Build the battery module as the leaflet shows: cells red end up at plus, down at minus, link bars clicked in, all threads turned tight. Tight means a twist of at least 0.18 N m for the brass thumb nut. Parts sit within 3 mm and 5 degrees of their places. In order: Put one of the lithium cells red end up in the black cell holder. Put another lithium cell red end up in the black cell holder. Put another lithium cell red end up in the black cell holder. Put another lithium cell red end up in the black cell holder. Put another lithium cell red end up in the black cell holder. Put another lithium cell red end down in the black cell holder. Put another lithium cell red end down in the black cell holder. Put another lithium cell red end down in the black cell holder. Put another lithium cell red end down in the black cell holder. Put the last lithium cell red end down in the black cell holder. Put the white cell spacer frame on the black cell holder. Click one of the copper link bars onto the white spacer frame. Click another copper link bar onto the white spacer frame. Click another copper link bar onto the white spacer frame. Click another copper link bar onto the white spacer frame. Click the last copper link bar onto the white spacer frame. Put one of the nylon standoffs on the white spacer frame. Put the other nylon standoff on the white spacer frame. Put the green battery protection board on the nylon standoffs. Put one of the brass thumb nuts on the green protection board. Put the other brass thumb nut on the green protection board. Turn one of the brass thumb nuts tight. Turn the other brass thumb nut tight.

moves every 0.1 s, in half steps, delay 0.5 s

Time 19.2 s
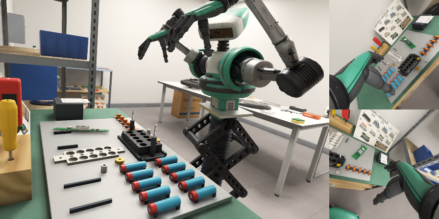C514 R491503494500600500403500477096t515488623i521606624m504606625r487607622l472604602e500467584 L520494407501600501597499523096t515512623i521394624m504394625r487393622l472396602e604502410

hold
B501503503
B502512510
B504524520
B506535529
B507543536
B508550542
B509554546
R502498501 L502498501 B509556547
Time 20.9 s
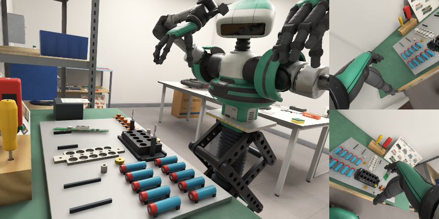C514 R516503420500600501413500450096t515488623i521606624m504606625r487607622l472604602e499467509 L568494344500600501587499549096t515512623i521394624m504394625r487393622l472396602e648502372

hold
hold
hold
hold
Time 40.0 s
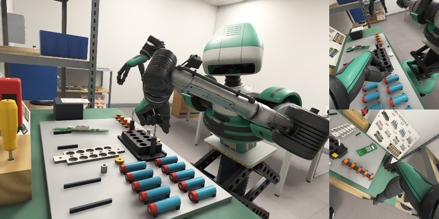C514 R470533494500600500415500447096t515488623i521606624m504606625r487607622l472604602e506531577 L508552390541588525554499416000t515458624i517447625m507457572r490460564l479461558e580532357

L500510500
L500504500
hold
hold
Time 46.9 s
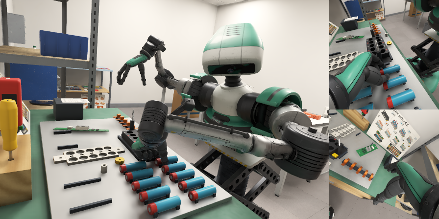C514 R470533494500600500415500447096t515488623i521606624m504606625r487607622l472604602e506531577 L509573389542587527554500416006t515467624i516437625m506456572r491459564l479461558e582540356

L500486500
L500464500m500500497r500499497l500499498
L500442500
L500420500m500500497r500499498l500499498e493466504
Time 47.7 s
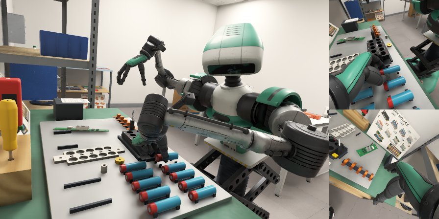C514 R470533493500600500415500447096t515488623i521606624m504606625r487607622l472604602e506531577 L509566389543587526553499415006t515467624i515437625m507456565r490459558l478460553e581538356

L485462531459482535500
L482482533456482538500
L481490532454482538500e530470497
L482496533454482538500e527468499
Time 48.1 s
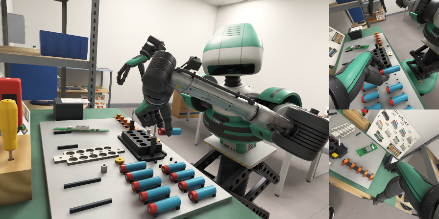C514 R470533494501600500415500447096t515488623i521606624m504606625r487607622l472604602e506531577 L508544390537590521555497417006t515467624i515437625m507456563r490458557l478460552e580527357

L482496533456482538500e519470501
L482500535456482538500e506472507
L480502534456482538500e498474509
L480502534456482538500e487472514
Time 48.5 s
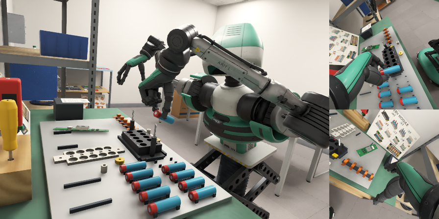C514 R470533494501600500415500447096t515488623i521606624m504606625r487607622l472604602e506531577 L503539396510599493568488428006t515467624i515437625m507455563r490458556l478459551e586520356

L480504534454482538500e472468521
L480510534454482538500e460464531
L479522532457482535500
L482544525466486529500
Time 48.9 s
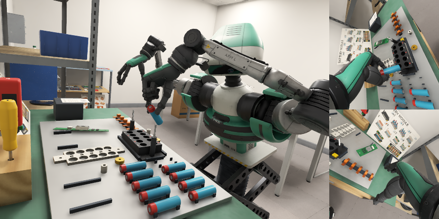C514 R470533494501600500415500447096t515488623i521606624m504606625r487607622l472604602e506531577 L498539402485590460581487442006t515467624i515437625m507455563r490458556l478459551e588514358

L486554518475490523500
L494554508
L499544502
L502528500498500500500
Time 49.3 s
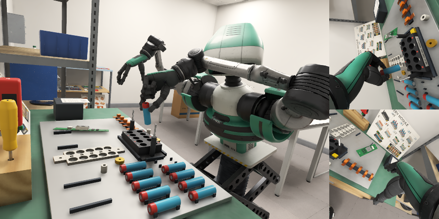C514 R470533494500600500415500447096t515488623i521606624m504606625r487607622l472604602e506531577 L493541408471565430590494457006t515467624i515437625m507455563r490458556l478459551e580507363

L502512500
L500504500500500500500t501481493r500499500l500499500
hold
L500500500
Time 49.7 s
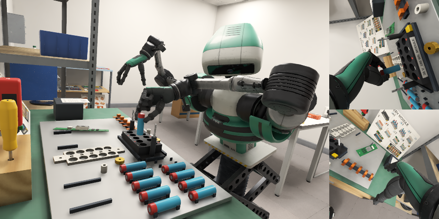C514 R470533494500600500415500447096t515488623i521606624m504606625r487607622l472604602e506531576 L491552410468554422592499461006t515467624i515437625m507455563r490458556l478459551e572510366

hold
hold
hold
L502500500499500502500
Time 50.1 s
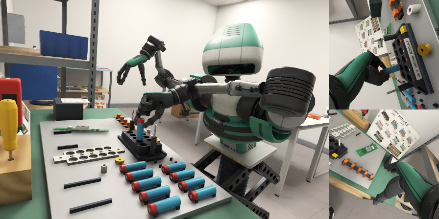C514 R470533494500600500415500447096t515488623i521606624m504606625r487607622l472604602e506531577 L491554410468553422592499461006t515467624i515437625m507455563r490457556l478458551e572511366

L506500500495500505500
L506502500495500503500
L502504500497500503500
L500508500
L500510500e499496502
L500510500
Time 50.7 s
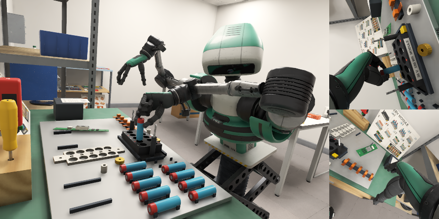C514 R470533494500600500415500447096t515488623i521606624m504606625r487607622l472604602e506531577 L491554410467552421592500461006t515467624i515437625m507455563r490457556l478458551e572511366

L502508501
L502512501
L500510500
L500510500
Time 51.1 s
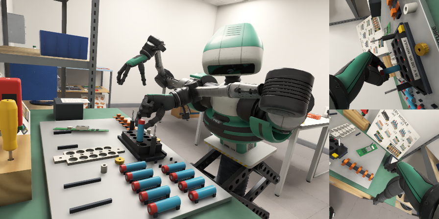C514 R470533494500600500415500447096t515488623i521606624m504606625r487607622l472604602e506531577 L491556410466550420592501461006t515467624i515437625m507455563r490457556l478458551e571511367

L500510500
L500510500
L500510500
L500510500
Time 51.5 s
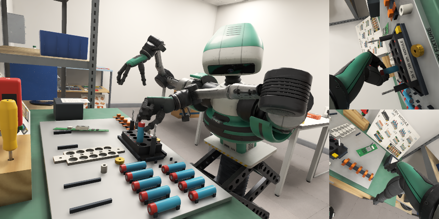C514 R470533494500600500415500447096t515488623i521606624m504606625r487607622l472604602e506531577 L492558410466550420592501461006t515467624i515437625m507455563r490457556l478458551e571512367

L500510502
L502508501
hold
hold
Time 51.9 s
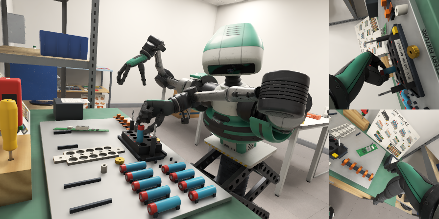C514 R470533494500600500415500447096t515488623i521606624m504606625r487607622l472604602e506531577 L492560410466550420592501461006t515467624i515437625m507455563r490457556l478458551e570513367

L500498500t501483494i503517494
Lt500492498i501508498
Lt500501500i500499500
Lt500501500
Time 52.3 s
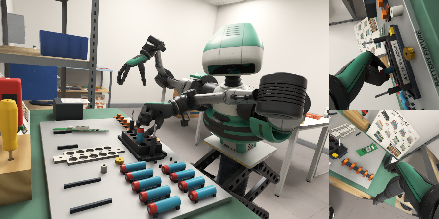C514 R470533494500600500415500447096t515488623i521606624m504606625r487607622l472604602e506531577 L492562410466550420592501461006t515467624i515437625m507455563r490457556l478458551e569514367

Lt500502500i500499500
Lt500502500i500498500
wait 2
Lt500501500m500501503r500501502l500501501
L500484500t500502500m500501506r500500504l501502505
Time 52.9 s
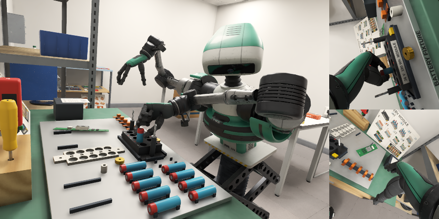C514 R470533494500600500415500447096t515488623i521606624m504606625r487607622l472604602e506531577 L492562410466550420592501461009t515469624i515435625m507455563r490457556l478458551e569514367

L500460500r500501504l500501503
L501434498501500498500r500503504l501502505
L504416493506502492500m500500502r500502504l501501504e537464493
L514424480518508481500m500500502r500501505
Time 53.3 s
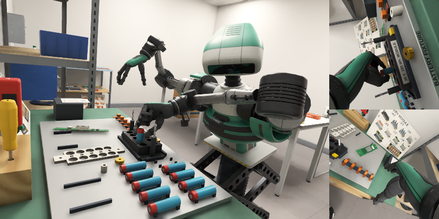C514 R470533494500600500415500447096t515488623i521606624m504606625r487607622l472604602e506531577 L492562410466550420592501461011t515471624i515434625m507455563r490457556l478458551e569514367

L522446466533514469500
L526470456542516463500m500500502l500500501
L528486456546516462500m500500502l500500501
L526496456546518462500
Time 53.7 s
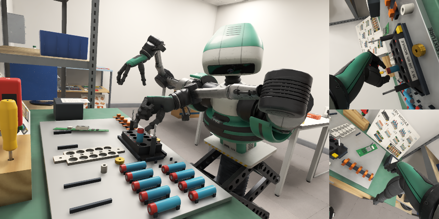C514 R470533494501600500415500447096t515488623i521606624m504606625r487607622l472604602e506531577 L492552410467551421592500461013t515472624i515433626m507456568r490459561l478460556e574509366

L526498456546518462500m499500502
L526500456546516460500m499500502
L526502456544518460500m500500502
L524504457544518460500e493522496
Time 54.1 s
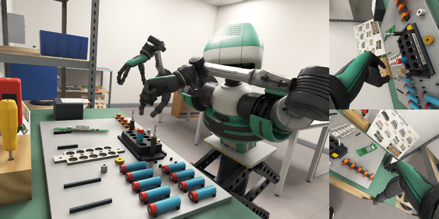C514 R470533493500600500415500447096t515488623i521606624m504606625r487607622l472604602e506531577 L497543403475576440586490451013t515472624i515433626m507457571r490460565l479461559e589512358

L524506457546518460500e484514500
L525508459546518460500e474518502
L525510459544518460500
L523528461542516461500
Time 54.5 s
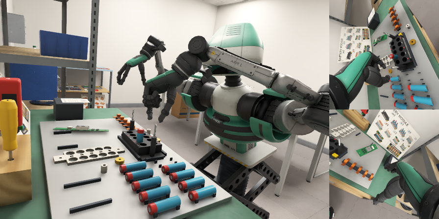C514 R470533494500600500415500447096t515488623i521606624m504606625r487607622l472604602e506531577 L503543395495596472575485436013t515473624i515433626m506457573r490460566l479461559e593519355

L522552464538516464500
L516570473527512475500
L508576490
L502568500e507522496
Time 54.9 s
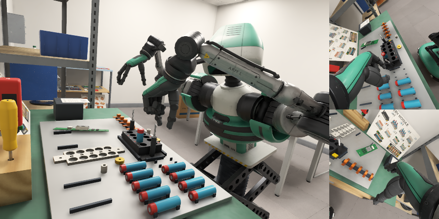C514 R470533494500600500415500447096t515488623i521606624m504606625r487607622l472604602e506531577 L509544387522597504562489422013t515473624i515433626m507457574r490460566l479461559e588523355

L500554502e507514496
L500536500e503510497
L500522500
hold
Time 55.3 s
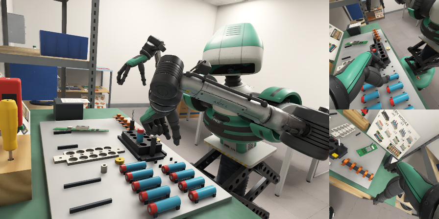C514 R470533493501600500415500447096t515488623i521606624m504606625r487607622l472604602e506531577 L514556381544587523552497415013t515473624i515433626m507457574r490460566l479461559e584532355

L500500500500500500500
L500498500
hold
hold
